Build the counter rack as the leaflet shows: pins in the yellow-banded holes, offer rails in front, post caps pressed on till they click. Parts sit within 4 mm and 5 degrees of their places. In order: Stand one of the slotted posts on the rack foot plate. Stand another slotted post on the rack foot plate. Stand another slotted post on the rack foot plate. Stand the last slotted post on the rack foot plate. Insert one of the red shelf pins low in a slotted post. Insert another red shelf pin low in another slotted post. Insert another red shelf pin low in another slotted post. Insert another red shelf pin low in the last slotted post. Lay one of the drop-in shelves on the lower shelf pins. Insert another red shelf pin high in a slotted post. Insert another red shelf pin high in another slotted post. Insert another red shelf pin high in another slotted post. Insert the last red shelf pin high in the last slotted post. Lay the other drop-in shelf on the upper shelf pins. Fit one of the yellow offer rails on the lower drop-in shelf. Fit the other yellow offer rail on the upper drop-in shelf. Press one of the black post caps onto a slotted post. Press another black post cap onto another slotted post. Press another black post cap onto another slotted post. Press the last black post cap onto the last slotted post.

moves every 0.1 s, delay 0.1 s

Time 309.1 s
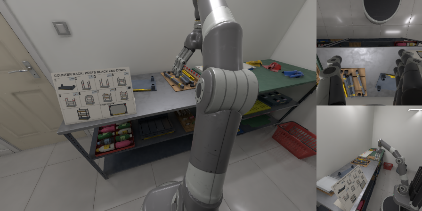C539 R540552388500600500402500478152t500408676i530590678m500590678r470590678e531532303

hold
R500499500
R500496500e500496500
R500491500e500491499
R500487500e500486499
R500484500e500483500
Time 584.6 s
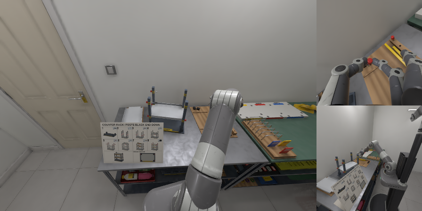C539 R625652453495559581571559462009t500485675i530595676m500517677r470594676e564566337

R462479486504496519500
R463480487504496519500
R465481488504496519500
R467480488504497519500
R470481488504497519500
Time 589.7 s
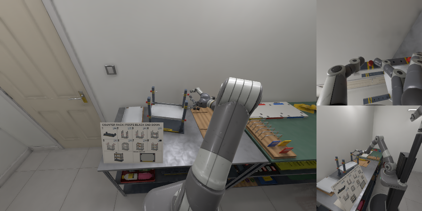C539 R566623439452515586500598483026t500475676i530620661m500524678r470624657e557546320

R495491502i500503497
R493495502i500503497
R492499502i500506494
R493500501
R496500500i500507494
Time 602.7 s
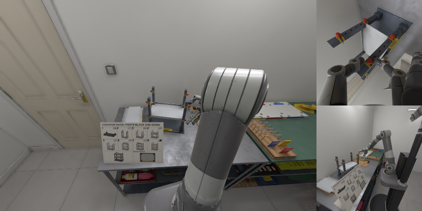C539 R554624401447562558490564424026t500474675i530620661m500523678r470622659e533530299

R515499498
R514497501
R509495505
R503493508
R500491510
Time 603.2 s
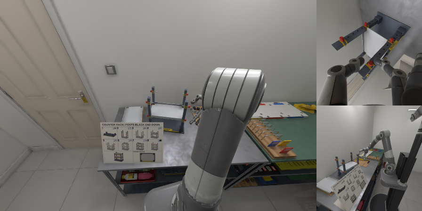C539 R559623402447562558490564424026t500474675i530625657m500524678r470624657e535531302

R497493507
R494497504
R493499502
R494499501
R496499501
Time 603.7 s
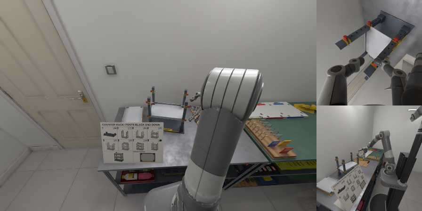C539 R558620405447562558490564424026t500474675i530625657m500523678r470624657e534531302

R499499500
R507500499
R515500498
R513500498
hold
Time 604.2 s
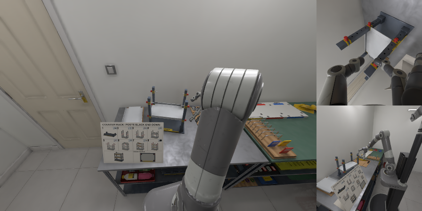C539 R560620405447562558490564424026t500474675i530625657m500524678r470624657e535532303

hold
hold
R499490501500496497500
R495477503500492493500
R481465505499489489500
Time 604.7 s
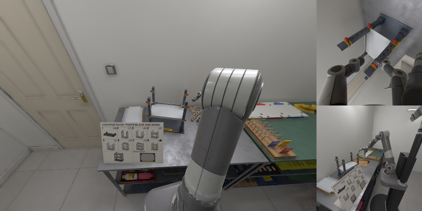C539 R561619405447563557493564423026t500474675i530625657m500524678r470624657e535532302

R467457508499486486500
R459455510500484485500
R456458511499484485500
R452465514499483485500
R448474518499482486500
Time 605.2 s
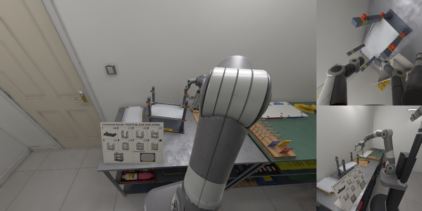C539 R544597409452576543529560426026t500474675i530625657m500524678r470624657e529529295

R445491522498481487500
R445507525498482489500
R447520525498484491500
R450527524498485492500e478517535
R450528523498485492500
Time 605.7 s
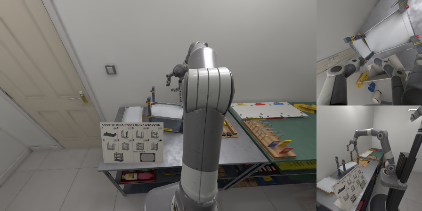C539 R515595420460588524565546440026t500474675i530625657m500524678r470624657e521533307

R448526521499484491500
R445521518500483490500
R443517515501482488500
R441518513502482487500
R442521512503483487500
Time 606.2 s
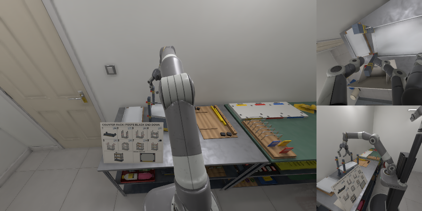C539 R486608431473596511588529464026t500474675i530625657m500524678r470624657e507546325

R447528511503486489500
R453536510502488491500
R458543510502490493500
R462547510503492495500
R465549509503494496500
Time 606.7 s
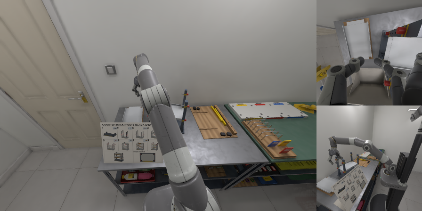C539 R459625437490599509599511490026t500474675i530625657m500524678r470624657e491562336

R467550508503495497500
R469552509503496497500
R471552509502496497500
R472552509502496498500
R475549508502496498500
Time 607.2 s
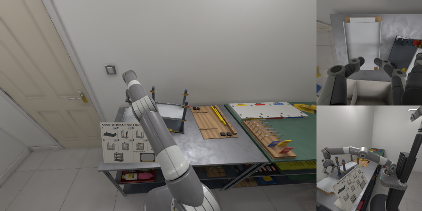C539 R441654442497599511600503501026t500474675i530625657m500524678r470624657e480581342

R483539505502498499500
R491528504502499500500
R497513502
hold
R500500500
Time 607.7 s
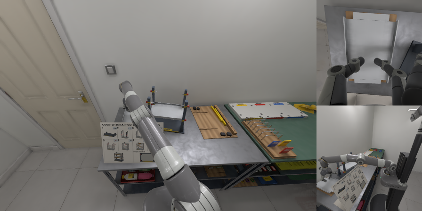C539 R432672444499599514600500505026t500474675i530625657m500524678r470624657e475596346

hold
Rt500499501
Rt500486504i500499500m500514503
Rt500454503i500497501m500542503r500498501
Rt500429493i500496502m500568495r500496502
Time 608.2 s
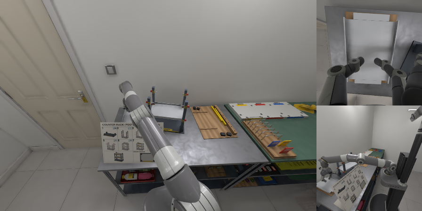C539 R432673444498599514600501505031t500472677i530624658m500526679r470624657e475595346

Rt500426482i500496502m500571485r500495502
Rt500447480m500546485
Rt500468482m500530485
Rt500483489m500517489
hold
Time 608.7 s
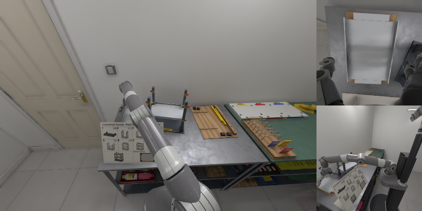C539 R432672444498599514600501505152t500390663i530618660m500608667r470618660e475595346

Rt500495496
Rt500510508i500487508m500488507r500488508
Rt500503503i500494503m500495503r500495503
hold
Rm500502498
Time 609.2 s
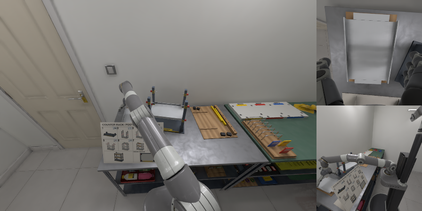C539 R432672444498599514600501505152t500387662i530611665m500611665r470611665e475595346

hold
hold
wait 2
R500509501500500499500
R501520501
R501526501
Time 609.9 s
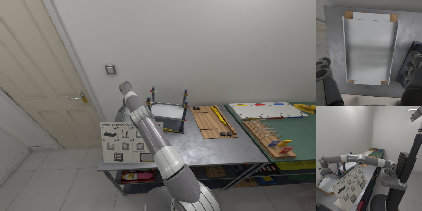C539 R432675445499599514600500505152t500385661i530612663m500613663r470613663e475597346

R500523500
R500520500
R500518500
R500516500
R501513500
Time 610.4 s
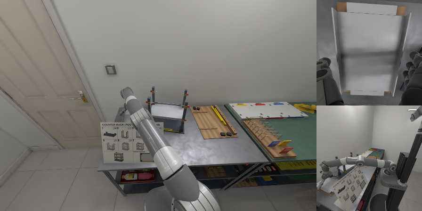C539 R432687445499599514600500505152t500385661i530612663m500613663r470613663e475602347

R500508500
hold
hold
Rt500508506i500496503m500495504r500497502
Rt500516511i500488508m500488509r500489507
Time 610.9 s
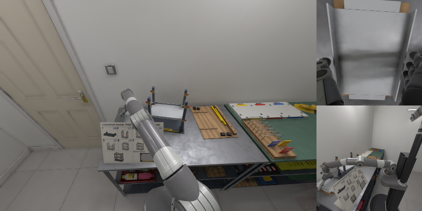C539 R432690445499599514600500505152t500385661i530612663m500613663r470613663e474603347

Rt500516511i500489508r500489508
Ri500488509m500487509r500488509
Rt500503502i500501499m500498501r500499500
Rt500511505i500497500m500494502r500495501
Rt500520509i500493502m500490504r500491503
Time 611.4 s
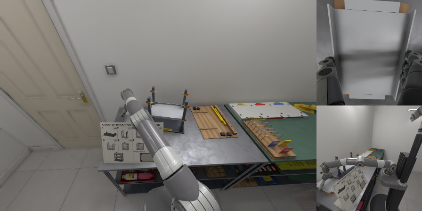C539 R432690445500599514600500505152t500394668i530604670m500605670r470606669e474603347

R501501500t500523510i500491504m500488505r500490505
Ri500491504r500490505
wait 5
R501499500
R501494500
R500488500
